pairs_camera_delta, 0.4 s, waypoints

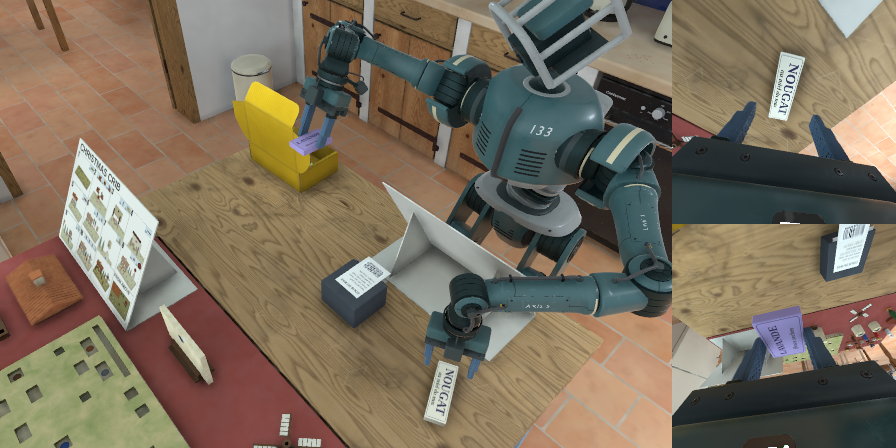R -54 -199 1159, -33 85 42, 66 52 -55, 53. L 226 280 1010, -1 75 66, 93 24 -26, 75. Base. Camera 1816, 0 -72 -69

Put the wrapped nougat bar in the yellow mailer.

R: position x=+0 y=+0 z=+0 grip=-10 | L: position x=-1 y=+74 z=+68 rotation rx=+0.0 ry=+0.0 rz=+0.1 | base forward=+0 left=+0 turn_left=+0.0
